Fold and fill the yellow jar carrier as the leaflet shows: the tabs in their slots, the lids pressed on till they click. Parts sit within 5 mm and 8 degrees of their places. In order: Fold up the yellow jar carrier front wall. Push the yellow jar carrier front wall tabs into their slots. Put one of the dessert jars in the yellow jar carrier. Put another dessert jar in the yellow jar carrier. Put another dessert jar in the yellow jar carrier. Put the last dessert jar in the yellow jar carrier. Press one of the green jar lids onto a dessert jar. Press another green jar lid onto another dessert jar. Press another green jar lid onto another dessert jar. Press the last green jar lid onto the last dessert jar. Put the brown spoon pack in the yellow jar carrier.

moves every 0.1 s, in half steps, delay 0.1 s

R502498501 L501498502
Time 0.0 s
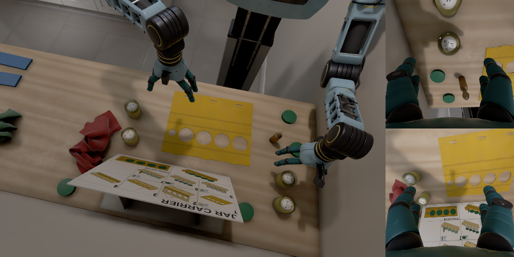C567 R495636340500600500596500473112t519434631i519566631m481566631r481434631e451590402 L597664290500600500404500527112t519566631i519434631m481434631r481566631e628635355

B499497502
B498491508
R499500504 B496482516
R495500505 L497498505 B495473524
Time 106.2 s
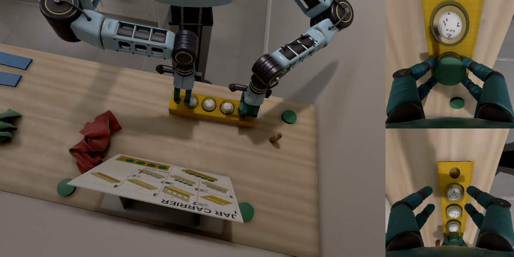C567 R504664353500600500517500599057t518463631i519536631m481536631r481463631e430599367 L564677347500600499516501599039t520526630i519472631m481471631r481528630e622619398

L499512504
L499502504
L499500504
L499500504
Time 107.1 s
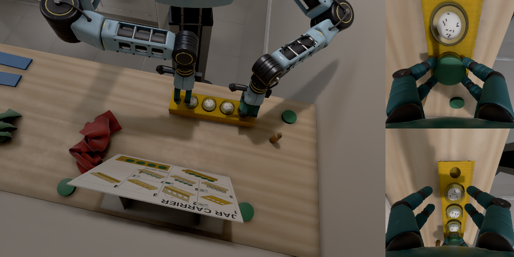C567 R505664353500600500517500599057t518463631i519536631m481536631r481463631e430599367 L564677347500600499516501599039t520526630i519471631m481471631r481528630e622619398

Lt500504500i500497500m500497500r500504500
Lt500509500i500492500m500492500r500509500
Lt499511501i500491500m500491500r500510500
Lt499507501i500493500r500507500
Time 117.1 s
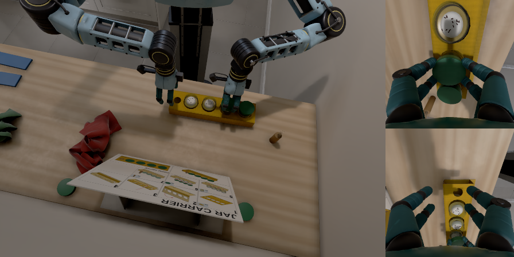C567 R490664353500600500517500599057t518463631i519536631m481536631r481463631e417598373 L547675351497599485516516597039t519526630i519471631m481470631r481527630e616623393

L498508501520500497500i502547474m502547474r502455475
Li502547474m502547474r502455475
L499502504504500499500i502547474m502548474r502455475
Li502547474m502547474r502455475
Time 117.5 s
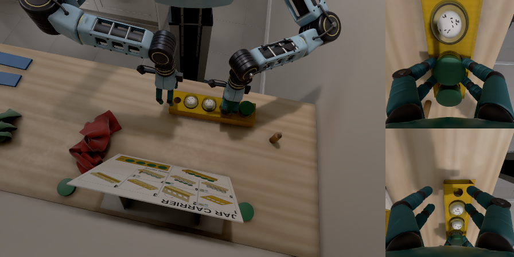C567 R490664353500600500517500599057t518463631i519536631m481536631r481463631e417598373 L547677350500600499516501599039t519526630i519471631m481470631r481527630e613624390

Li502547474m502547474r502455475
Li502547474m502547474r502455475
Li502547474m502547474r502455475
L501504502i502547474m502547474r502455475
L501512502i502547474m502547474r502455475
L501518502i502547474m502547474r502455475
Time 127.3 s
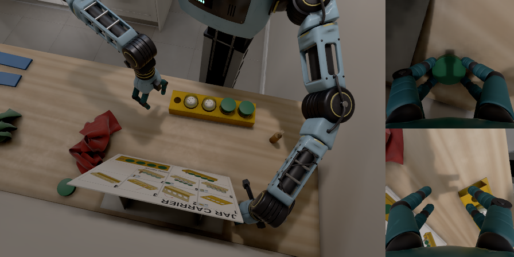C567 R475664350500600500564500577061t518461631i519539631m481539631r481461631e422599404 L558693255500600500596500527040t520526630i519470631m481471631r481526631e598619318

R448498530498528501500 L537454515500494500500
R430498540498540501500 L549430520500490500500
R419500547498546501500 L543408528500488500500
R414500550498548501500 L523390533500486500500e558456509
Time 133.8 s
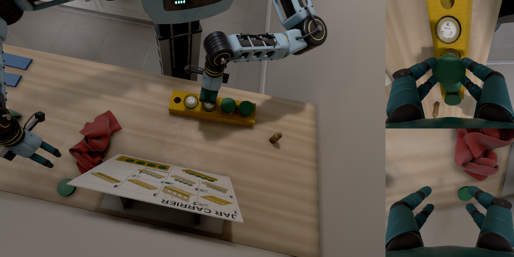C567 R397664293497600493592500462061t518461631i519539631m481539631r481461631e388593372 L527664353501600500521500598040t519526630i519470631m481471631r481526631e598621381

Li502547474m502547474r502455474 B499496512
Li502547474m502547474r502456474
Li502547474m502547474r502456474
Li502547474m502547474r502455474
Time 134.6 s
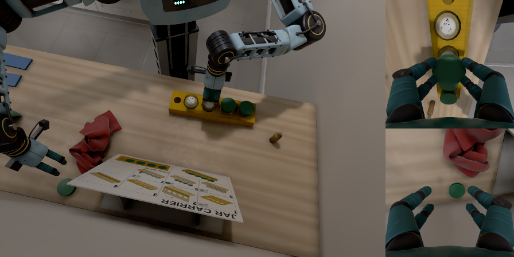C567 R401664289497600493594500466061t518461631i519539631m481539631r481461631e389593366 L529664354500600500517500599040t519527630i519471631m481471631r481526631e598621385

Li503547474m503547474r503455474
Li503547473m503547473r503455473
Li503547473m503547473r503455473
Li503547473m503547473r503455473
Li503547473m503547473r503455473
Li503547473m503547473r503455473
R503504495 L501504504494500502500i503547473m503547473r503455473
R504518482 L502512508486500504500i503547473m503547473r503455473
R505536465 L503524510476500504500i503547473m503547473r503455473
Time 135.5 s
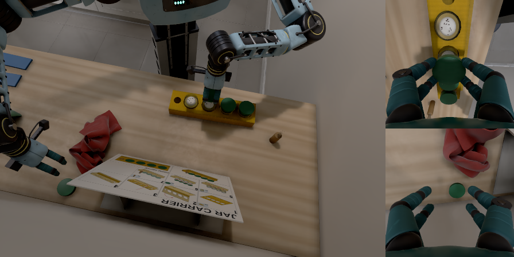C567 R401664288498600493594500466061t518461631i519539631m481539631r481461631e389593366 L529664354500600499517501599040t519527630i519471631m481471631r481527631e598621386

R507554448 L505530511471500506500i503547473m503547473r503455473
R507570442 L505534511469498506500i503547473m503547473r503455473
R508586446 L503532512469498506500i503547473m503547473r503455473
R506594461 L503528510474500505500i503547473m503547473r503455473
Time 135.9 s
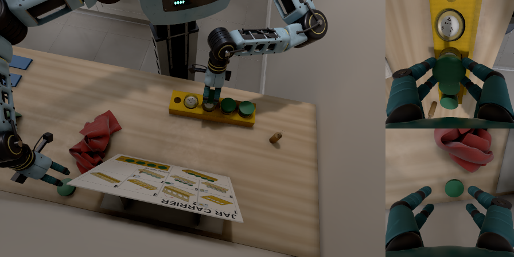C567 R402672281498600494594500466061t518461631i519539631m481539631r481461631e394596357 L529669355498599484516516597040t519527630i519471631m481471631r481527631e602623390

R504592478498498501500 L500524508i503547473m503547473r503455473
R504578491 L501518504492500502500i503547473m503547473r503455473
R501560498 L500510500i503547473m503547473r503455473
R500538500 L499506496i503547473m503547473r503455473
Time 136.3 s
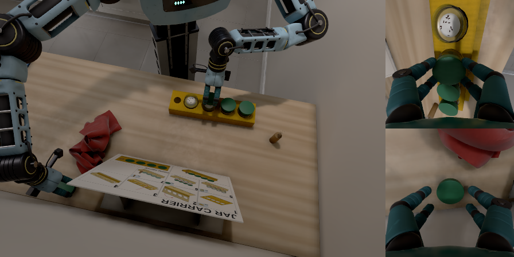C567 R403688275498600494594500467061t518461631i519539631m481539631r481461631e402602349 L529674355496596473516527595040t519527630i519471631m481471631r481527631e604625394

R500518500 L498502494i503547473m503547473r503455473
L500502492508500498500i503547473m503547473r503455473
R501502502 L500502492520500497500i503547473m503547473r503455473
L500506492531500494500i503547473m503547473r503455473
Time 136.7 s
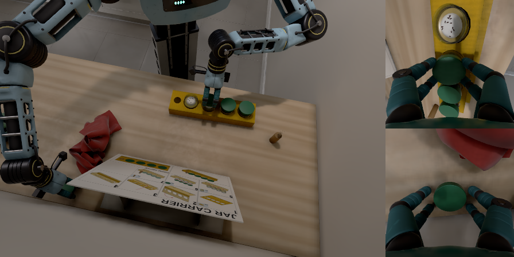C567 R403692275498600494594500467062t518461631i519539631m481539631r481461631e404604347 L529674354496596473516527595040t519527630i519471631m481471631r481527631e604626394

L498508494538500494500i503547473m503547473r503455473
L499510496536500495500i503547473m503547473r503455473
L500508500526500497500i503547473m503547473r503455473
L501506502516500498500i503547473m503547473r503455473
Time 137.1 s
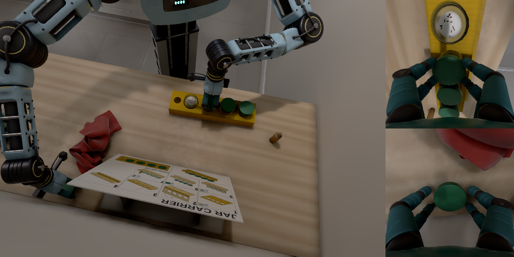C567 R403693275498600494594500467062t519461631i519539631m481539631r481461631e404605347 L529676353499600493516507598040t519527630i519471631m481471631r481527631e599625389

Li503547473m503547473r503455473
Rt500500499 L501502502i503547473m503547473r503455473
Li503547473m503547473r503455473
Li503547473m503547473r503455473
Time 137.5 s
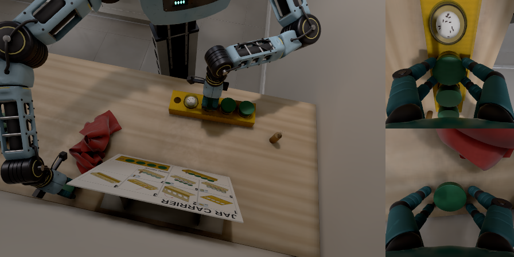C567 R403693275498600494594500467062t519461631i519539631m481539631r481461631e404605347 L529677353500600500516500599040t519527630i519471631m481471631r481527631e597625388

Li503547473m503547473r503455473
Rt500507501i500494501m500494500r500506500 Li503547473m503547473r503455473
Rt500513501i500488501m500488500r500512500 L501508502i503547473m503547473r503455473
R501498502i500488500 L501514502i503547473m503547473r503455473
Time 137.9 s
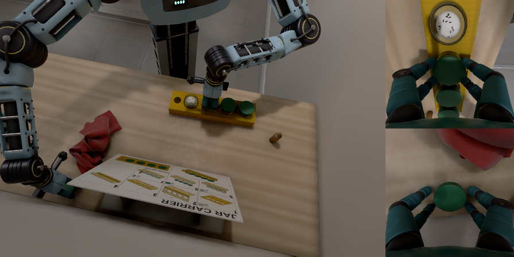C567 R403693275498600494594500467058t519463631i519538631m481536632r481464631e404605347 L529677353500600500516500599040t519527630i519471631m481471631r481527631e597625388

R501502502t500512500i500488500m500488500r500512500 L501520502i503547473m503547473r503455473
Rt500501499i500498499m500497499r500502499 L502524501i503547473m503547473r503455473
Rt500513496i500479494m500478493r500520494 L502526501t499469487i500546475m500546475r500455475
Rt500526491i500461484m500461483r500538483
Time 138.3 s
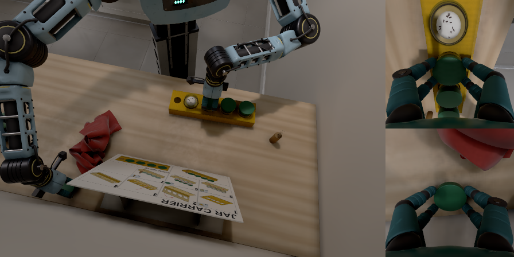C567 R403692275498600493594500467046t519470631i519532631m481531632r481470632e404605347 L529677353500600499516501599039t519527630i519471631m481471630r481527630e597626388

Rt500534485i500451473m500451472r500548472 L503512503
Rr500547473 L503502503
Rt499532486i500452474m500453473r500545474 L503500503
Rt498531487
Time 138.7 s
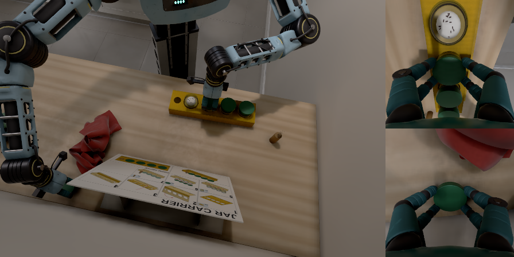C567 R403693275498600494594499467041t520473630i519530631m481528631r481473631e404605347 L529677353500600500516500599039t520527630i519471631m481471630r481527630e597626388

Rr500545474
hold
L501502502
hold
Lt499484495i500526491m500526491r500475491
Lt500499500i500499500m500499500r500499500
Lt500502500i500498500m500498500r500502500
Lt500504500i500497500m500497500r500504500
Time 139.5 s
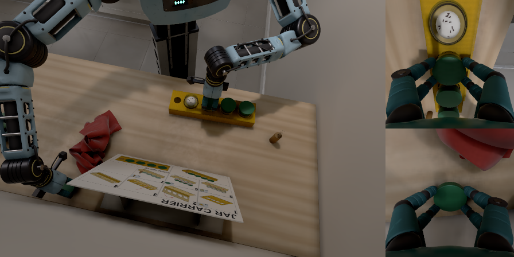C567 R403693275498600494594499467041t520472630i519530631m481528631r481473631e404605347 L529677353500600500516500599043t520528630i519469631m481469630r481528630e597626388

Lt500510500i500492500m500492500r500510500
Lt499511500i500491500m500491500r500511500
Lt499507501i500494501m500494501r500508501
Li500498500m500498500r500503500
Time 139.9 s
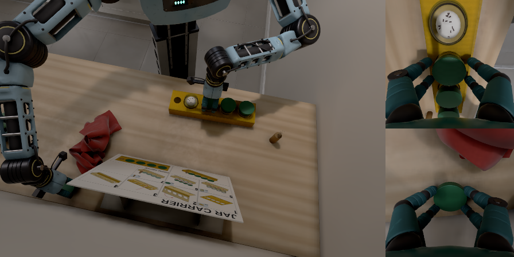C567 R403693275499600494594499467041t520472630i519530631m481528631r481473631e404605347 L529677353500600500516500599061t519538630i519461631m481461631r481538631e597626388

hold
Li500501500m500501500
R501488502 L502488501
R501468502 L504470501
R501436502 L514450496e512474491
R503402503 L530434488
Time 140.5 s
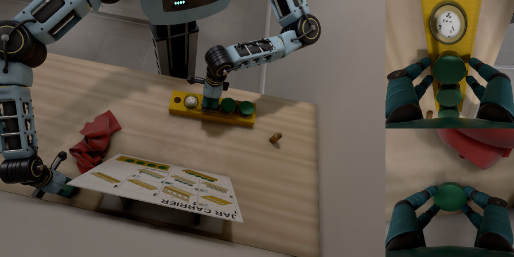C567 R403691274498600493594500467041t520472630i519530631m481528631r481473631e403604348 L529676353500600500516500599062t519539631i519461631m481461631r481539631e597625388

R507384511 L554436477
R516380521500498500500 L579450462
R531398537501490502500 L599468453
R546426556501474502500 L610484446
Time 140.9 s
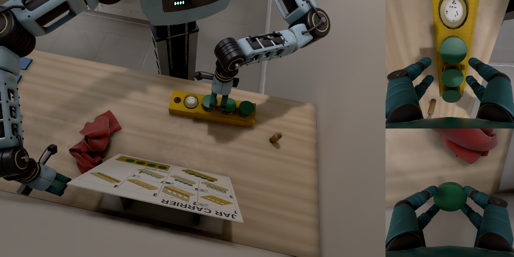C567 R404674275498600493594500467041t520472630i519530631m481528631r481473631e397598353 L536666349500600500516500599062t519539631i519461631m481461631r481539631e602620388

R561454575502462499500 L614490445
R573476588502454499500i501452474m501453473r501545474 L615494444
R584490596502452499500i501452474m501453473r501545474 L614496445
R592498597502450499500i501452474m501453473r501545474 L615496442
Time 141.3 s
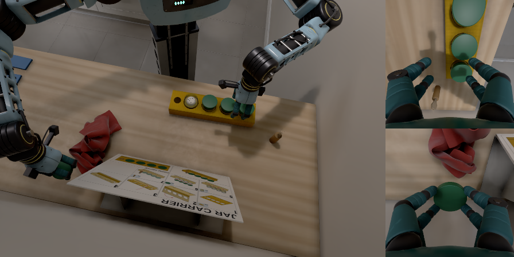C567 R413664286498600492599501485041t520472630i519530631m481528631r481473631e391594362 L555663340500600500516500599062t519539631i519461631m481461631r481539631e610616393

R596500594504450499500i501452474m501453473r501545474 L613496443
R601500591503450497500i501452474m501453473r501545474 L614496445
R604500586503450497500i502452474m501453473r501545474 L602496450
R609498583501450498500i502452474m502453473r502545474 L586496458
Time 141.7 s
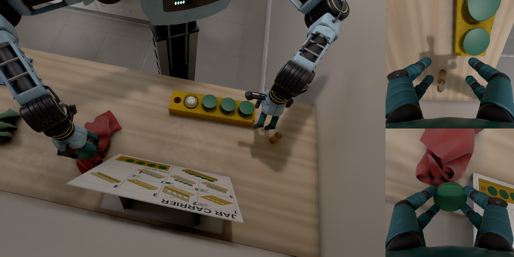C567 R428664301500600492599501513041t520472630i519530631m481528631r481473631e388592369 L574663330499600501516499599062t519539631i519461631m481461631r481539631e613613396

R611498580502450499500i502452474m502453473r502545474 L561496471
R612500578502450499500i502452474m502453473r502545474 L536498486
R614500577502450499500i502452474m502453473r502545474
R611500576502450499500i502452474m502453473r502545474 L504500501
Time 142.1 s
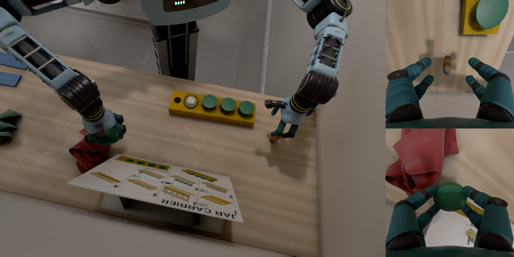C567 R447664314502600493591501541041t520472630i519530631m481528631r481473631e389593367 L586662324499600500516500599062t519539631i519461631m481461631r481539631e613611395

R611498576502450499500i502452474m502453473r502545474e533516439
R611498576501452498500i502452474m502453472r502545473e544514432
R611500576501452498500i502452474m502453472r502545473
R611500574501452498500i502452474m502453472r502545473
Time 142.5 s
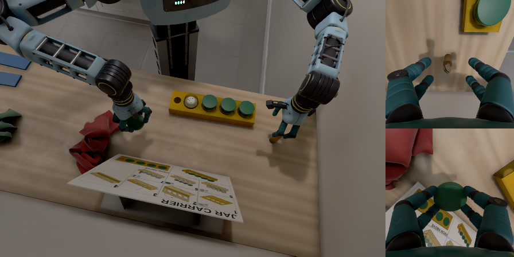C567 R466664326504600494576501565041t520472630i519530631m481528631r481473631e394595358 L587662323500600500516500599062t519539631i519461631m481461631r481539631e614611395

R611500574502450499500i502452474m502453473r502545474
R611498574502450499500i502452474m502453473r502545474
R611498576502450499500i502452474m502453473r502545474
R611498576499452498500i502452474m502453472r502545473e617522425
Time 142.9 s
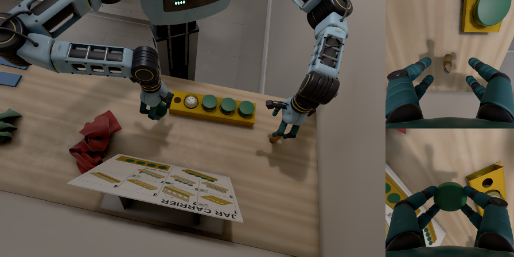C567 R485664338505600496554501584041t520472630i519530631m481528631r481473631e406599344 L586662323500600500516500599062t519539631i519461631m481461631r481539631e614611395

R608500572499454498500i502452474m502453472r502545473
R601500568499456498500i502452474m502453472r502545473
R583508556501462498500i502452474m502453472r502545473
R561522542501472498500i502452474m502453472r502545473
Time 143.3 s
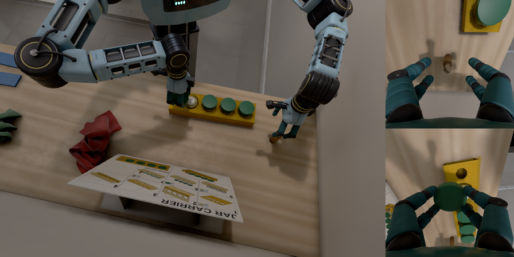C567 R503664350506600497529501596041t520472630i519530631m481528631r481473631e426603332 L587663323500600500516500599062t519539631i519461631m481461631r481539631e614611395

R536528526501484498500i502452474m502453472r502545473
Ri502452474m502453473r502545474
Ri502452474m502453473r502545474
Ri502452474m502453473r502545474
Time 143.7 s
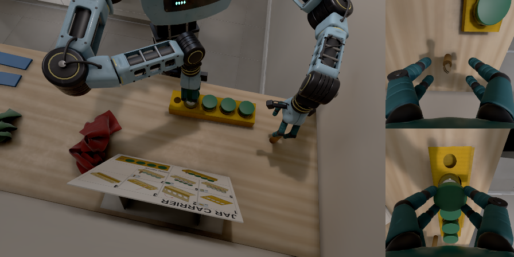C567 R511668356506600499517500599041t520473630i519530631m481528631r481473631e437606330 L587663323500600500516500599062t519539631i519461631m481461631r481539631e614611395

R499500502500500500500i503452474m502453472r502545473
Ri503452474m503453473r503545474
Ri503452474m503453473r503545474
Ri503452474m503453473r503545474
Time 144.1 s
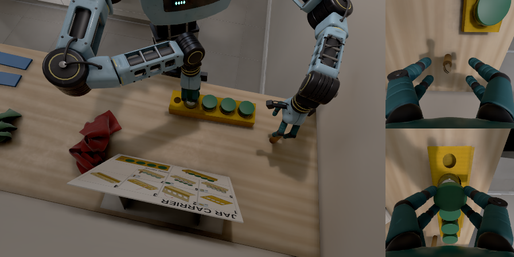C567 R511668356507600499517500599041t520473630i519530631m481528631r481473631e437607330 L587663323500600500516500599062t519539631i519461631m481461631r481539631e614611395

Ri503452474m503453473r503545474
R498500501i503452474m503453472r503545473 L496498501
R496500499i503452474m503453472r503545473
Ri503452474m503453473r503545474 L496498501
Ri503452474m503453473r503545474
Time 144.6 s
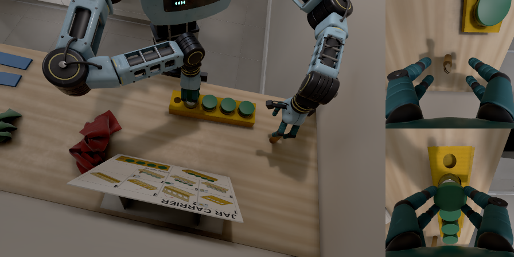C567 R511669356507600499517500599041t520472630i519530631m481528631r481473631e436607330 L586662323500600500516500599062t519539631i519461631m481461631r481539631e613611395

R499500502t498531488i503452474m503453473r503545474
Ri503452474m503453473r503545474
Ri503452474m503453472r503545473
Ri503452474m503453472r503545473 L500500500500498500500t500494500i500506500m500506500r500494500
R499502498508500498500i503452474m503453472r503545473 L503508495500488500500t500488500i500512500m500512500r500487500
R498506494518500497500i503452474m503453472r503545473 L506518490500476500500t500488500i500512500m500512500e491500490
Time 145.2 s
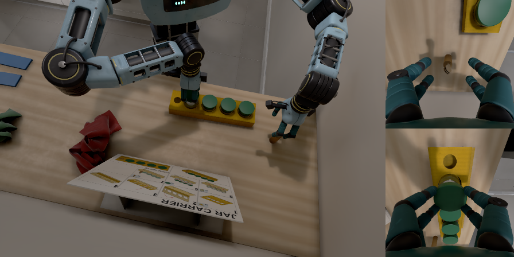C567 R511669356507600499517500599041t520472630i519530631m481528631r481473631e436607330 L586662323500600500516500599060t519538631i519462631m481462631r481538631e613611395

R497512490528500495500i503452474m503453473r503545474 L505528486500466500500t500496499i500507499m500507499r500493499
R495514489531500494500i503452474m503453473r503545474 L505534486500460500500t500485496i500523494m500523494r500478494
R494514487533500493500i503452474m503453473r503545474 L503538489500456500500t500496499i500507499m500506499r500494499
R495512491529500494500i503452474m503453472r503545473 L502540493498454499500t500487497i500518494m500518494r500482495
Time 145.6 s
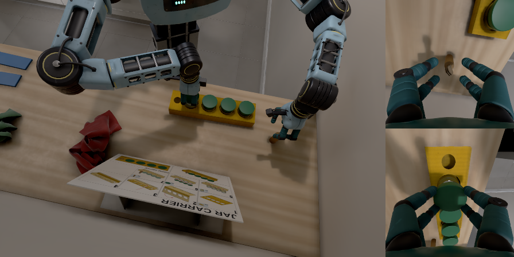C567 R511670354509599512516487598041t520472630i519530631m481528631r481473631e432607331 L587667321500600500499500600032t519525630i519476630m481477630r481523629e612612393

R498514494520500497500i503452474m503453472r503545473 L500540494498454499500t500505502i500491502m500491502r500508503
R499516498i503452474m503453473r503545474 L501542496500454500500i500490503m500490503
R499512504i503452474m503453473r503545474 L503542495500456500500r500512504
R500508506i503452474m503453473r503545474 L503540495500456500500
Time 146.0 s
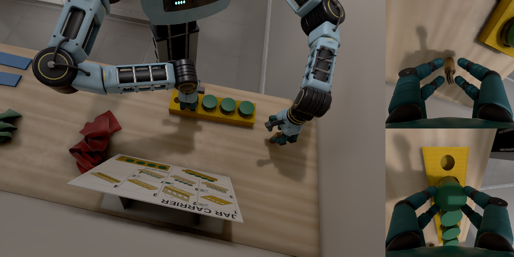C567 R511673353511596525516473595041t520472630i519530631m481528631r481473631e429609333 L588674319500600500472500596027t519523630i519480630m481480629r481520630e610615393

R501504510i503452474m503453473r503545474 L501536498498460499500r500502500
R501502512i504452474m503453473r503545474 L501532498498464499500
R500502515488500501500i504452474m503453472r504545473 L500520500498476501500
R500504515474500505500i504452474m504453472r504545473 L501510502
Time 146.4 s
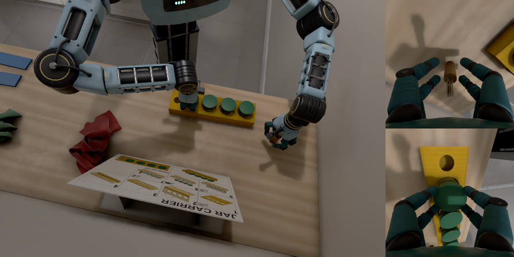C567 R511674354511596525516473595041t520472630i519530631m481528631r481473631e429610333 L588680318500600500450500587034t519525631i519475631m481475631r481525631e607618392

R501506512464500505500i504452474m504453472r504545473
R502508508460500507500i504452474m504453472r504545473
R501510504468500504500i504452474m504453472r504545473e532494489
R501508502478500502500i504452474m504453472r504545473e525496493
